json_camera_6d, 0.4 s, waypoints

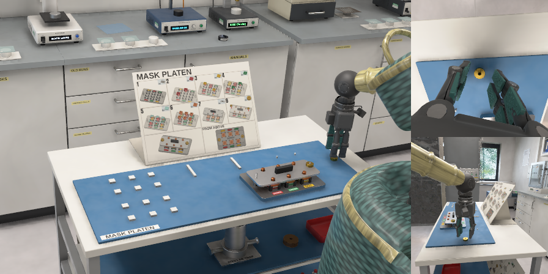R 435 38 1958, -7 89 46, 6 46 -88, 46. Camera 963, 6 -89 -46
{"arm": {"position": [0.435, 0.038, 1.958], "rotation": [0.996, 0.031, 0.081, 0.057, 0.463, -0.885], "gripper": 0.046}}

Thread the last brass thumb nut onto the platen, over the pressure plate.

{"arm": {"position": [0.433, 0.060, 1.969], "rotation": [0.996, 0.020, 0.083, 0.064, 0.470, -0.880], "gripper": 0.035}}
